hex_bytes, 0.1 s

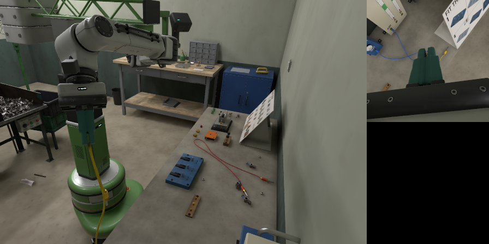R -196 262 415, 22 79 -58, -91 -4 -41, 3. Base. Camera 742, 2 45 89, 100 -5 0

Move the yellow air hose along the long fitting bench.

74D75289B8687E478FFEF800800800
